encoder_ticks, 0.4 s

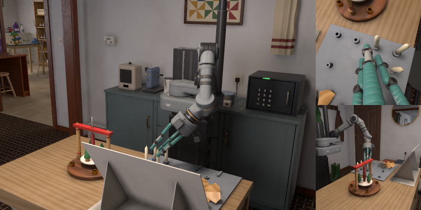R joints -81 58 47 105 -82 53 95, 531 127 101, 34 -58 -74, -55 -76 34, 32. Torso joints 761. Base. Camera 1651 778 675, -83 -48 -27, -51 86 2
1130,2711,2581,3245,1112,2652,3128,32,761,0,0,2048

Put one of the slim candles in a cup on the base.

1131,2710,2581,3244,1113,2653,3126,7,761,0,0,2048
